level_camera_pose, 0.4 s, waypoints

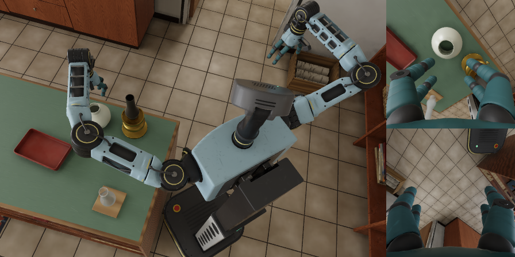R 487 939 861, 0 100 0, -86 0 -51, 112, tips 19 -66 131, 19 66 131, -19 66 131, -19 -66 131. L -306 1041 671, 0 100 1, 86 0 51, 52, tips 18 34 131, 19 -34 131, -19 -34 131, -19 34 131. Base. Camera 1287, 9 89 45, 99 -10 0
R622735465500600500414500449112t500500500i500500500m500500500r500500500 L424760418500600501586500551052t500500500i500500500m500500500r500500500 B500500500

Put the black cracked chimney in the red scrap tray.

L447747414500600500586500551052m500499500r500501500
